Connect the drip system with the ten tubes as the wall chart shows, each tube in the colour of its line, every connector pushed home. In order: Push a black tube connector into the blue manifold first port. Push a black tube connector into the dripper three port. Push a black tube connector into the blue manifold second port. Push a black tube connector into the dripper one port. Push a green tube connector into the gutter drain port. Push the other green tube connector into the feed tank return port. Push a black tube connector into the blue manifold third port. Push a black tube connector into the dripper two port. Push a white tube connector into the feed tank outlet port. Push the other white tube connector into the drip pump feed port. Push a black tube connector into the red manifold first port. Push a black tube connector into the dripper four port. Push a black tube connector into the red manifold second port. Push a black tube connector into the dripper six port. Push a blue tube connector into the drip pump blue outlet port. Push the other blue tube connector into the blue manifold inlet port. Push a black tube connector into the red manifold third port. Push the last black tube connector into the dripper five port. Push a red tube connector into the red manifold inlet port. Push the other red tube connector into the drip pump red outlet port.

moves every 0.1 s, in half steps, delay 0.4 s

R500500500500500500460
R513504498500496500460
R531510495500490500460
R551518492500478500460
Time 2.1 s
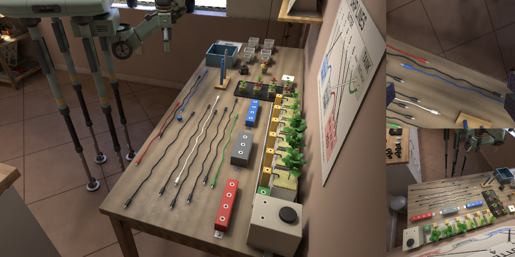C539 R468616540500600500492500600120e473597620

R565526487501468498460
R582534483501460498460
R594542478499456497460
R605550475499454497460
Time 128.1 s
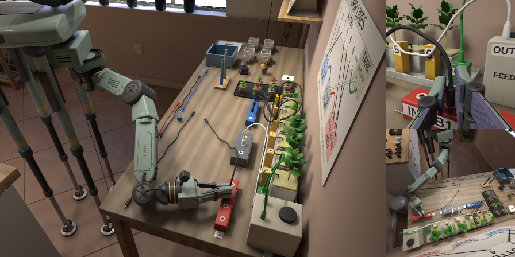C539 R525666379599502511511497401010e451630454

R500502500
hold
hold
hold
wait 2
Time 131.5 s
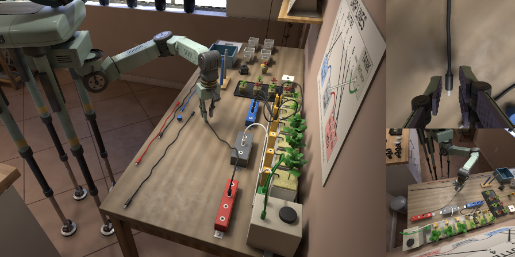C539 R513668480499600503408500461021e465620553

R504526498500504500500
R502532497
R501530498500502500500
R500524500
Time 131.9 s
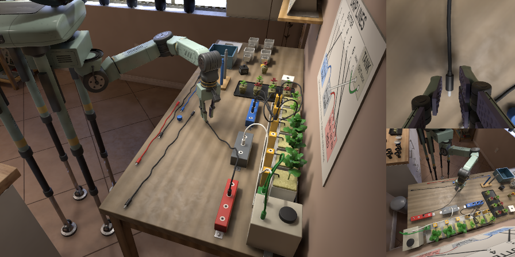C539 R513669480499600503408500461020e465620553

R500514500500500500482
R500506500
hold
R500502500
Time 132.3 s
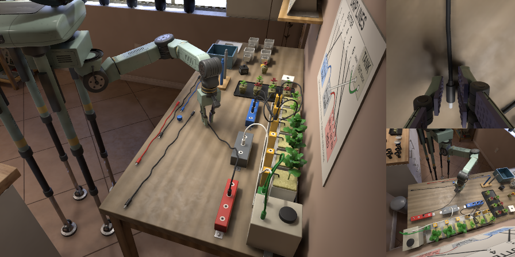C539 R514675480499600503407500463018e466623554

hold
hold
hold
hold
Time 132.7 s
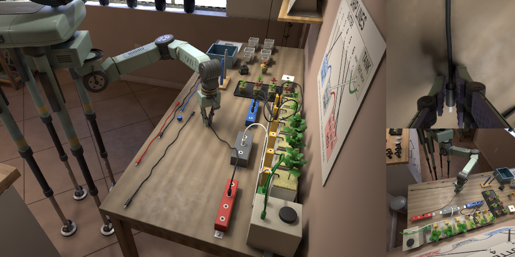C539 R514676480499600503407500462011e466624554

R501478498
R503450495
R507424488498498499500
R515412479495494497500
R527402462483482490500
R536400449468470484500
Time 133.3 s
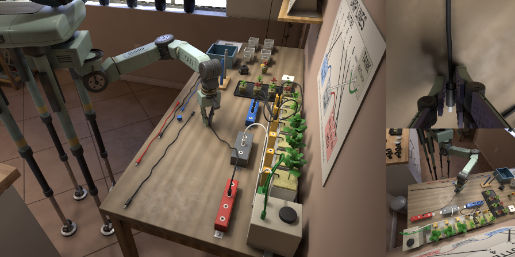C539 R514675480498600503407500462011e466623553

R541408441459458474500
R543426442456450468500
R543442446458448462500
R542446448460444458500
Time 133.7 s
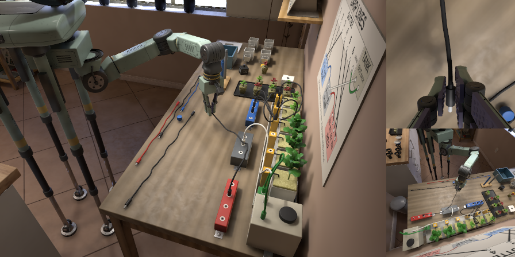C539 R517656475502600497410500456011e465615549

R541452450464444454500e496504511
R541458452470446452500e507506492
R544466456475446448500e517508471
R543468458481444445500e523502449
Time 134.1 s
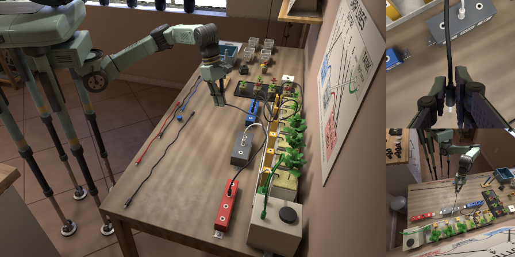C539 R526639463529592473431501428011e462611552

R544472461486444444500e533514422
R546474464492446442500e534512402
R549480468496444442500
R549482471503444444500e517488359
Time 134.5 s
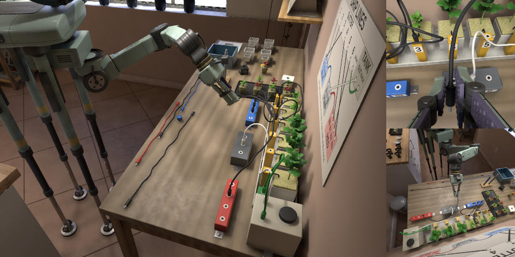C539 R536630453569568475466500406011e463611550

R547488474509444457500
R549496475510444467500e498514337
R547512474509452477500e484518345
R546526473505466487500e478526367
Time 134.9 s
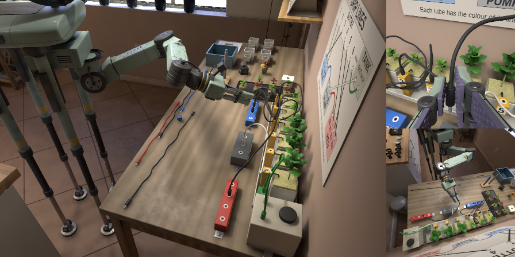C539 R546624445594532506507498400011e470612529

R546538473503476495500e476544382
R546550476503484499500e473554394
R536564482e480554426
R527568490500500500500e493548461
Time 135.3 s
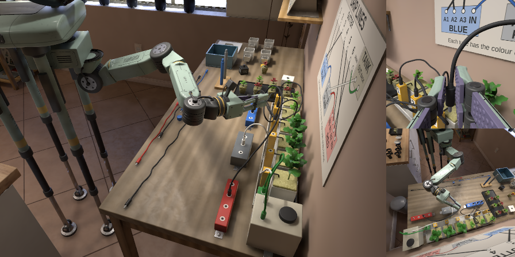C539 R556623440591509541542498409011e469614496

R522560499
R512542503
R506524501
hold
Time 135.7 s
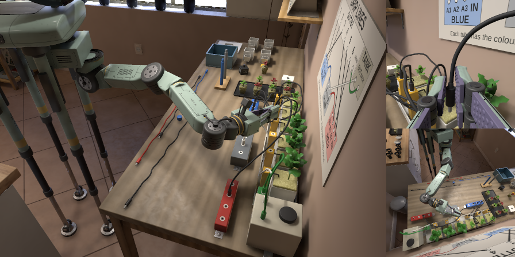C539 R565632435582505557557498418011e464624474

hold
hold
hold
hold
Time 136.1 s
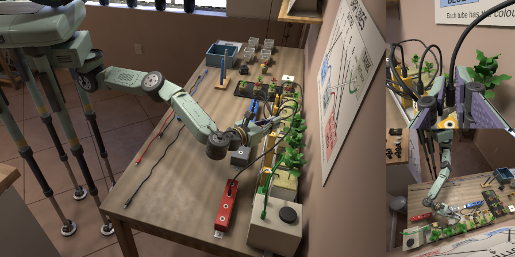C539 R569643435583505556556498417011e464630471

R499510502
R499520502
R502524501
R502520501
R500518500
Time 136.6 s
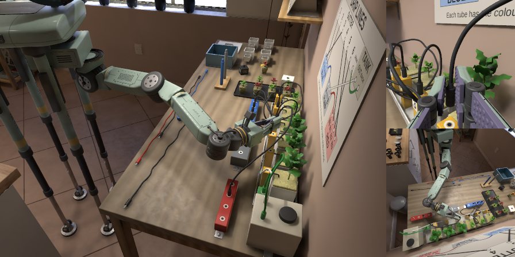C539 R569643435583505556556498417011e464630471

R500516500
R500514500
R500516500
R500520500
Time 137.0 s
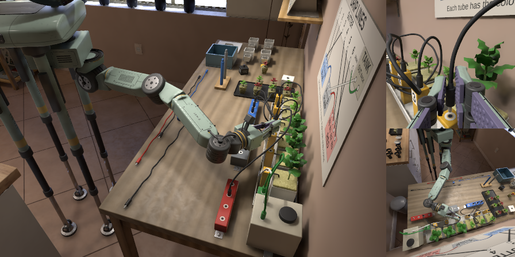C539 R569647435583505556556498417011e464632471

R500524500
R500528500
R500532500
R500528500
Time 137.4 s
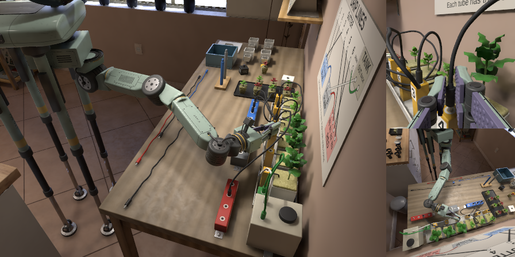C539 R569649435583504556556497417011e464634471

hold
R502524501499498506500
hold
hold
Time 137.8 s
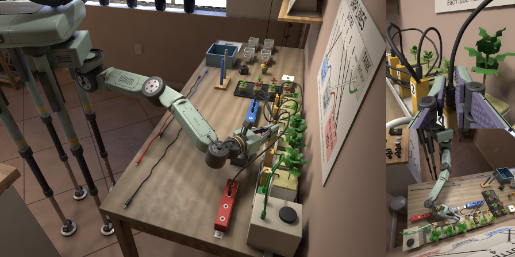C539 R569652435583502556556497417011e464636471

R500514500
R500504500499500506510
R500502500
hold
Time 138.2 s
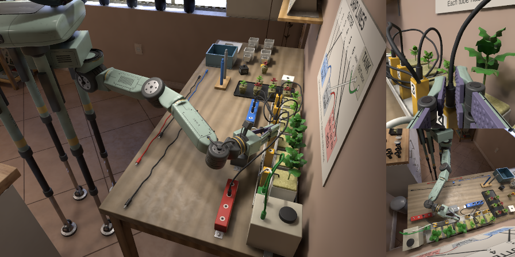C539 R569652435583502556556497418011e464636470

hold
R497496498
R491488492
R481476485500504500500
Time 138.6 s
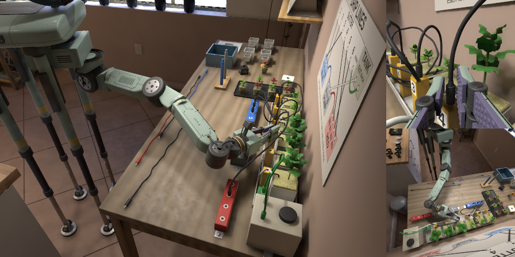C539 R569652435583504556556498417018e464635471

R476454481500510500500
R477432489498514503500
R470412508489518519500
R458406529481524537500
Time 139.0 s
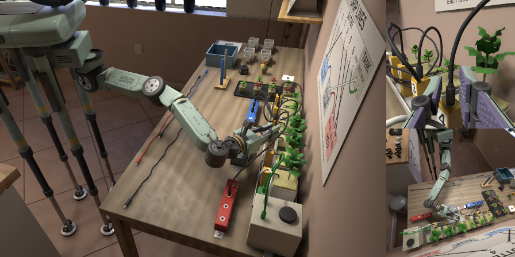C539 R568651434582505556557498418021e464634471

R440416555474522552500
R419436576474520561500
R402458585476516565500e499462645
R392474583479512564500e506508626
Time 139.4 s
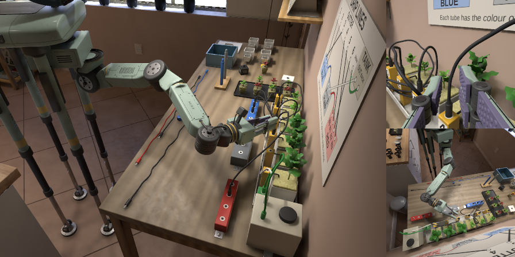C539 R562637432587511547548498412021e466619482

R388494569481508561500e503516594
R376506551483506562500e493502568
R371518511483496557500e497500526
R371532471483488553500
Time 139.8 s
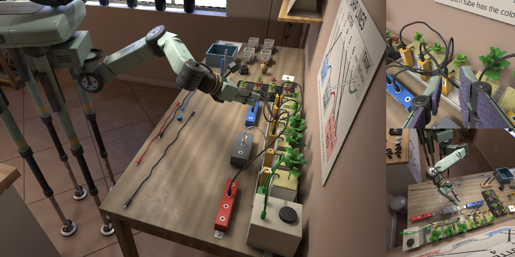C539 R545623446580554528534499406021e466601514

R384540437487480546500
R396542417489476540500e507502432
R406540404488474532500e501496427
R409540394487472527500
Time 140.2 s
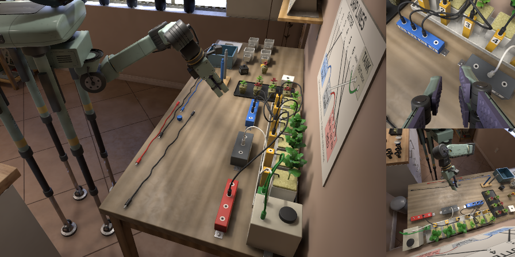C539 R522623457555582515529499404021e465602529

R414538393487470522500
R419538393488470516500
R418538390490468513500
R419536393492464509500
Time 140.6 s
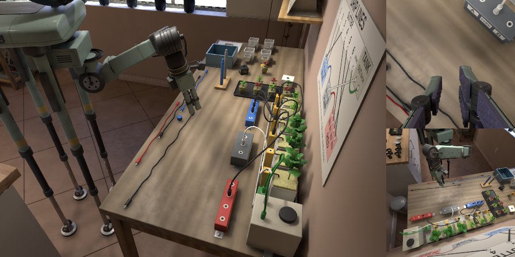C539 R498631443526596512542500409021e467603517

R417538392491460508500
R420542396492460507500
R420550398490460506500e481528422
R427558407490462506500
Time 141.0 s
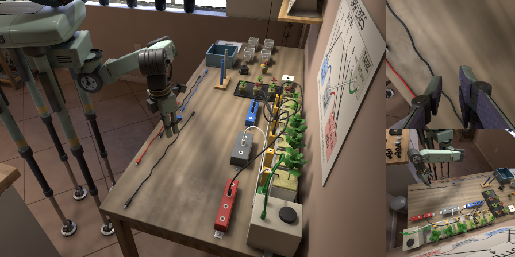C539 R478640417509599507564500423021e467606498

R440568424490468506500
R458572445491478504500
R473568466492488502500
R487558483
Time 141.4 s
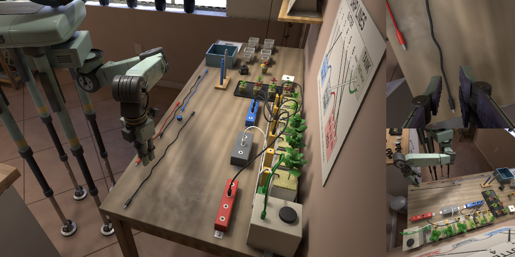C539 R460649394502600503584500445021e462610480

R498532496
R501510498
hold
hold
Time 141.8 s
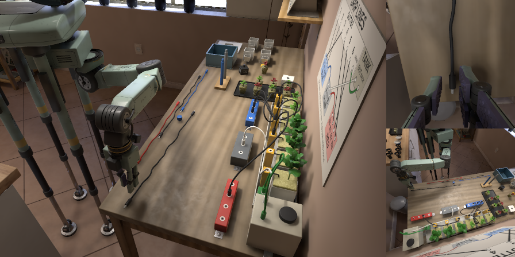C539 R449664381499600498592500461021e460617471

R503514499500500500497
R505528496
R503536495
R502532497
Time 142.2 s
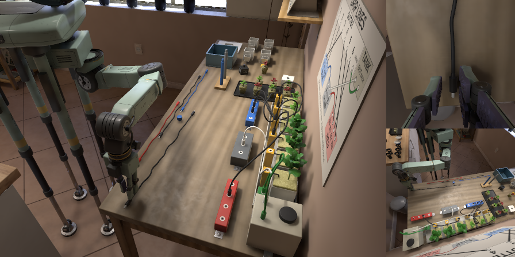C539 R449668380499600497592500461021e461619471

R501522498
R500514500500500500482
R500508500
hold
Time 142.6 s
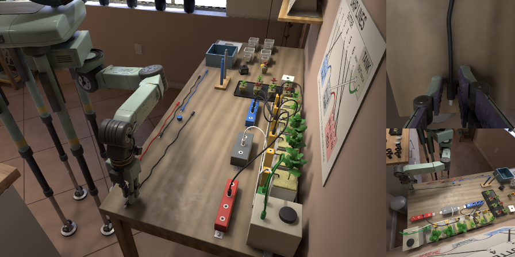C539 R449674380499600497592500461018e461622471

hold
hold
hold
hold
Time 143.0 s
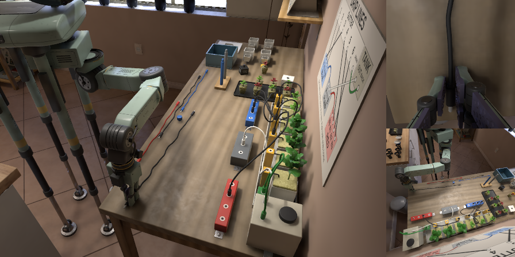C539 R449677380499600497592500461011e462623471

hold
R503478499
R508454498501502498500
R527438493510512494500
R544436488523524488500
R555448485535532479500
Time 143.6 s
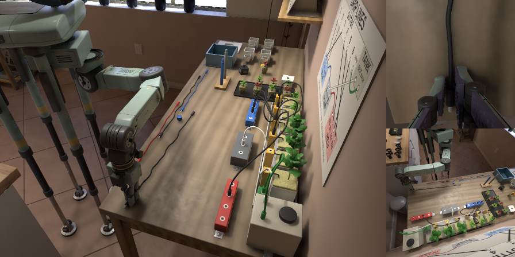C539 R450677380499600497592500461010e462623471

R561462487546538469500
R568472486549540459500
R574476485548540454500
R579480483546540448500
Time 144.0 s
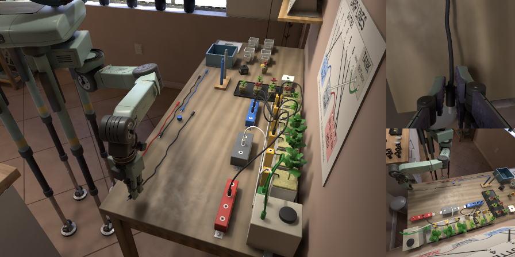C539 R455665378503600505588500453012e456617464

R582484483544540444500
R583486481539540441500
R587490481535542439500
R587494481529542438500
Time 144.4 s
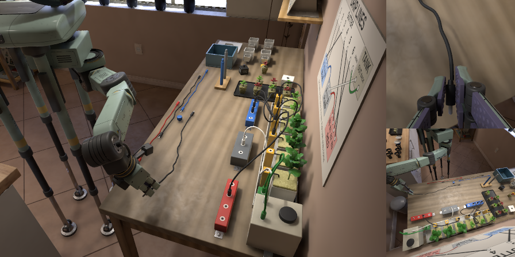C539 R470658375533589533571500430011e433618442

R583498484523542440500
R586502487518544441500e571492546
R588506488514542448500e571508548
R587508493507534465500e564518542
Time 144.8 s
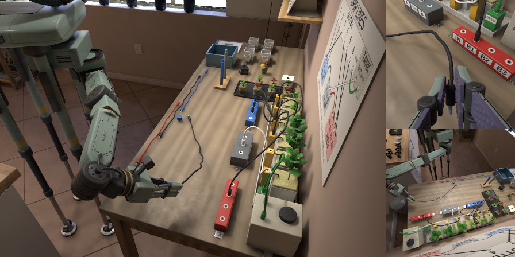C539 R488655372574554539547499412011e425624436

R581510496503522483500
R564510500501510494500
R547508502
R525508501
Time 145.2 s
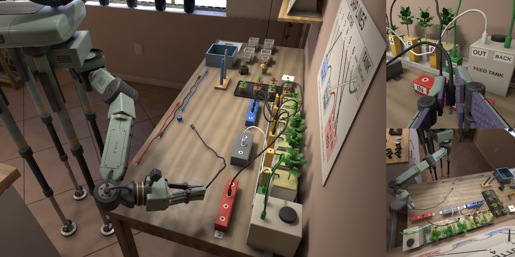C539 R504655369596517521521498402011e438623445

R509502501500502500500
hold
hold
hold
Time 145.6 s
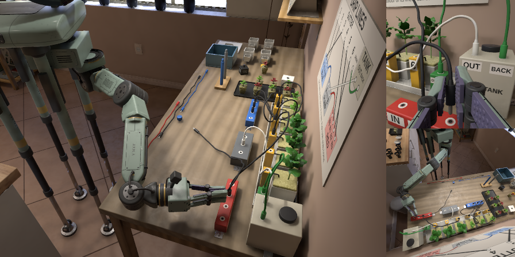C539 R520656368600504509509498400011e444627448

hold
hold
hold
hold
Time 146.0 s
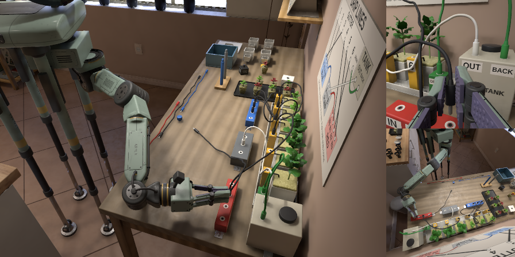C539 R521657368600504508508498400011e445627449

hold
R504510500499500497500
R511518502501500494500
R512522500502500492500
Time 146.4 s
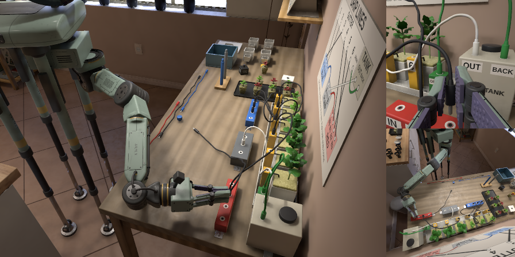C539 R521657368600504508508498400011e445627449

R510522499501500494500
R504518500
R498514499
R497508501
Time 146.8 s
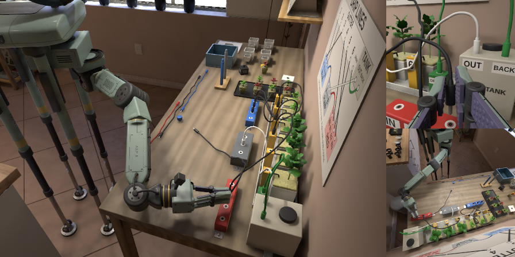C539 R522659369600502508508498400011e444630448

R497506501
R497506501
R498506499
hold
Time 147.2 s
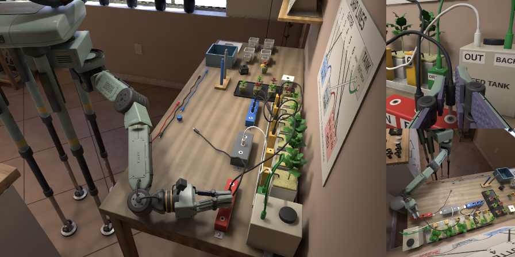C539 R523662368600499508508499400011e444633447

hold
hold
hold
hold
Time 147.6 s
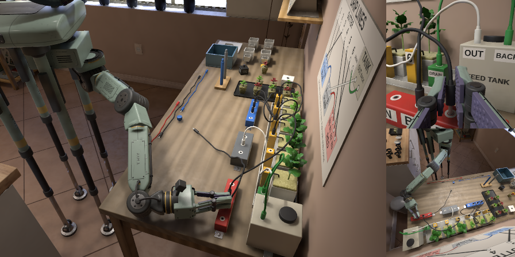C539 R523664368600499508508498400011e444634447

R497502501
hold
R497502501500500500500
hold
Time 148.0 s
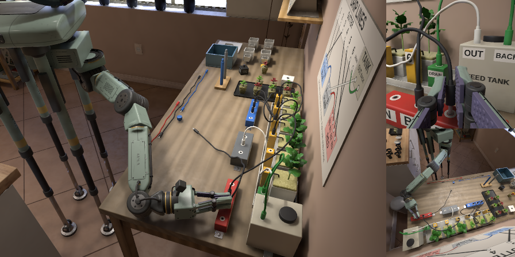C539 R523664368600499508508498400011e444634447

hold
hold
R496504500
R491504499
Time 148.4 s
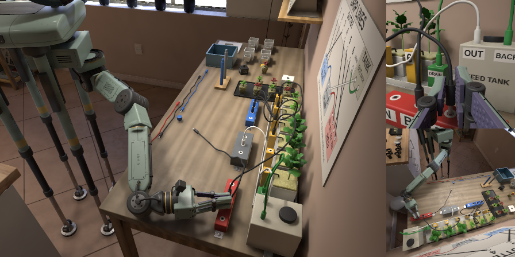C539 R523664368600499508508498400011e444634447

R487504499
R482504499
R483506497
R491508499
R496510500
